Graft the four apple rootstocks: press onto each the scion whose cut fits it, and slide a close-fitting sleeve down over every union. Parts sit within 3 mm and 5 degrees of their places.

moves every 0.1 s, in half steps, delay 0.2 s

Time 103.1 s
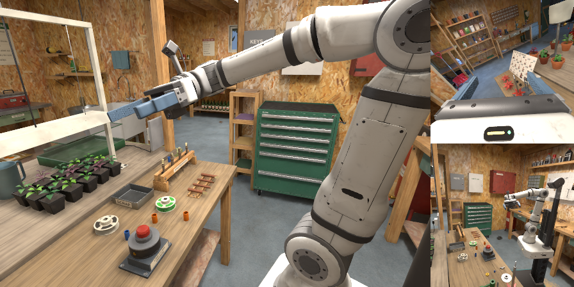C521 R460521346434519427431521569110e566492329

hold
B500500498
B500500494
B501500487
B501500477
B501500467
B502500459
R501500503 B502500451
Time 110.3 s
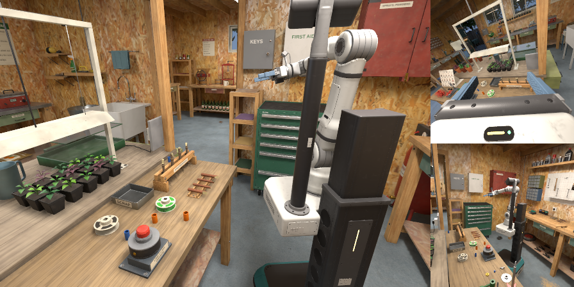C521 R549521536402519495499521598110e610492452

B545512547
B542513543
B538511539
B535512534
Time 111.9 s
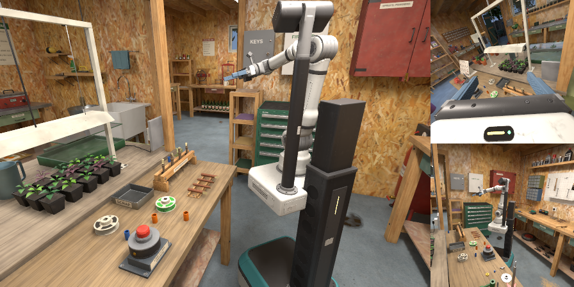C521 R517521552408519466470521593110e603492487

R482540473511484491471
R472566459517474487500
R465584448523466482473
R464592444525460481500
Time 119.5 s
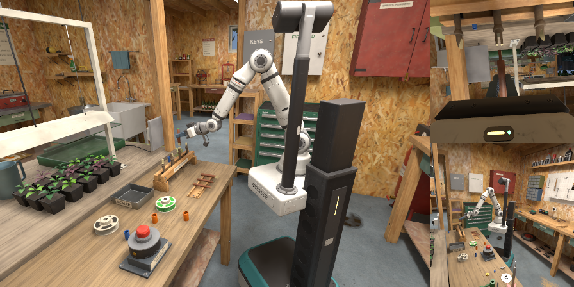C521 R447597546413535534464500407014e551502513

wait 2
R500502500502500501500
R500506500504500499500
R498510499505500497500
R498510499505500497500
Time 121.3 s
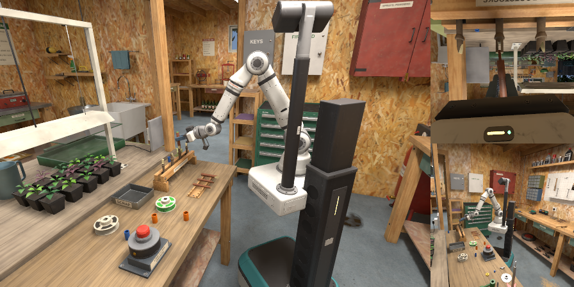C521 R447602545414535537463507407014e547504513

R503508505491500503500
R503508505492500504500
R501508503
R502510501
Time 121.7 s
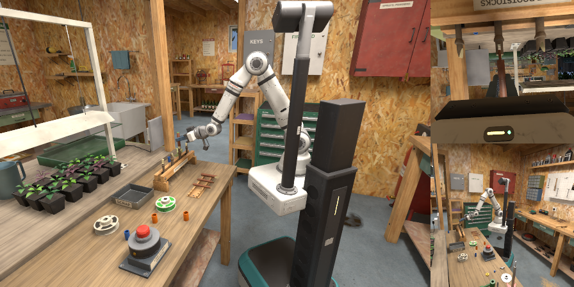C521 R447603546413535535463500407014e547505514

R500512500
R500512500
R500512500499500497500
R500514500
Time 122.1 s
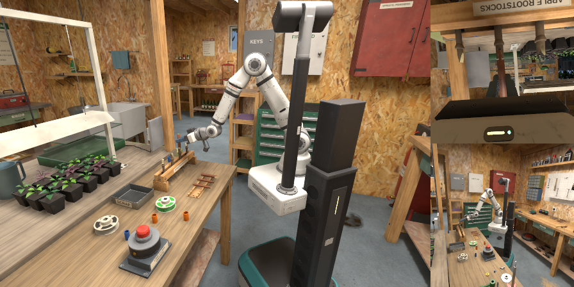C521 R447605546413534534463500407014e545506515

R500518500
R500520500
R500520500
hold
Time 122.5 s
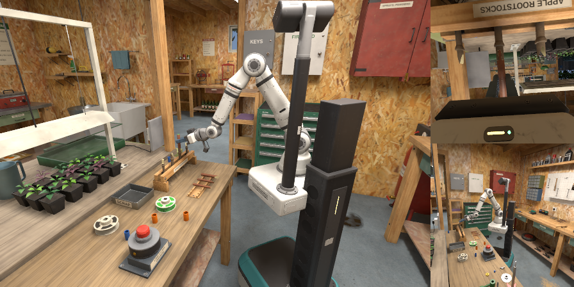C521 R447606546413534535463500407014e544506515

hold
R500514500
R500506500
R500502500
R503496499500500500500
hold
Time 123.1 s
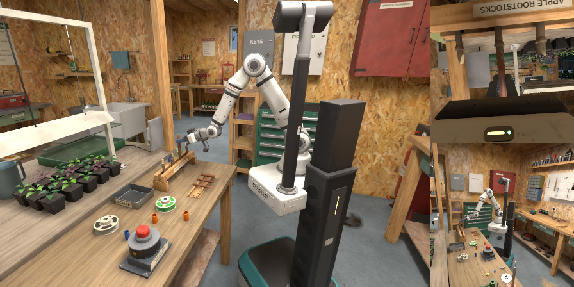C521 R447606546413535534463500407014e545506515

hold
R502498501500500500522
R502500501
R502502501
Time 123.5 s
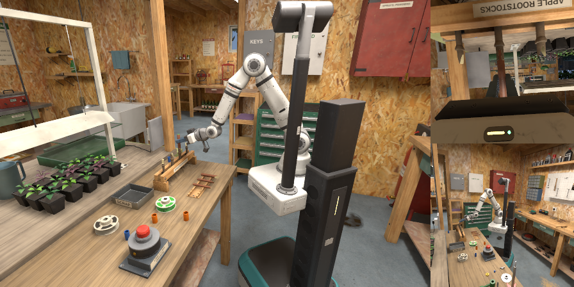C521 R447606546413534534463500407014e545506515

hold
hold
hold
hold
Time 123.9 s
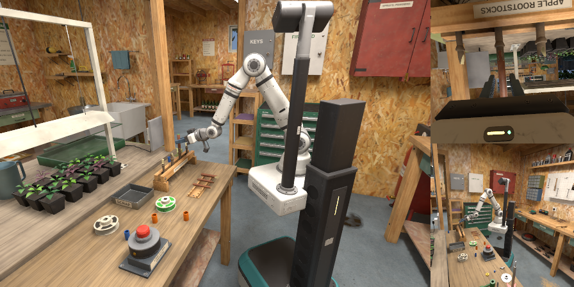C521 R447606546413534534463500407036e544506515

hold
R522498491499498497500
R544498481497498495500
R554508470491498484500
R549526461482496471500
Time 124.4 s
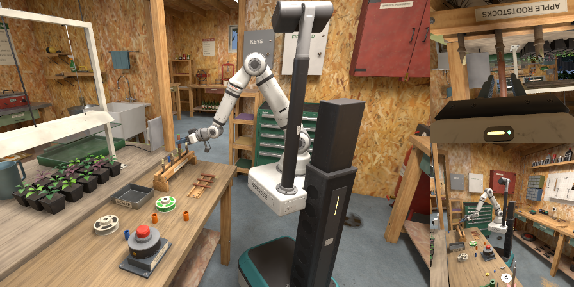C521 R452606545413536533464499407036e548504514

R538536462479496463500
R529540465477496461500
R523540468477496461500
R523540470478496459500
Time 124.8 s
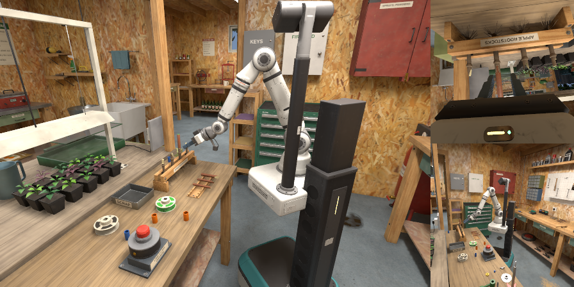C521 R460613537424560524466494406036e555500512

R525538468480498459500
R523538468480498458500
R523536468482498458500
R525536470483498456500
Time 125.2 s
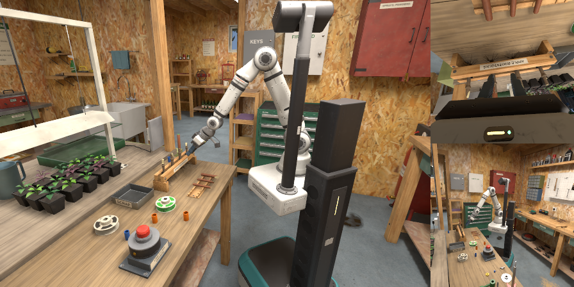C521 R465621530445583511465490407036e554500511

R527534471485498457500
R525532470485498457500
R527532471487498456500
R527530471487498456500
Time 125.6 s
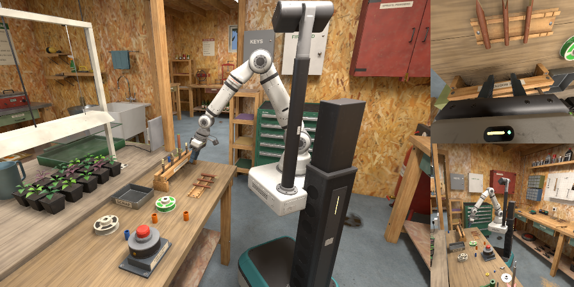C521 R470628523474596500463490408036e548504512

R526528473489498456500
R526526473489498456500
R525526475491496457500
R523524476492496460500
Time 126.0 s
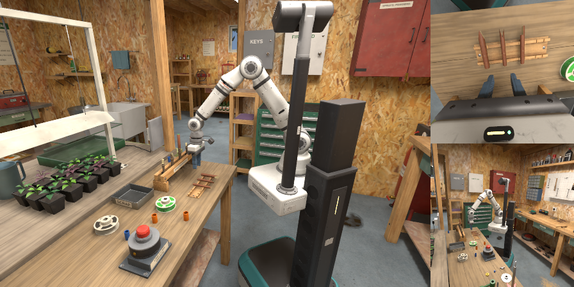C521 R476634517506599491462494408036e537511512

R519518481494498466500
R515510488498500476500
R508504494498500487500
hold
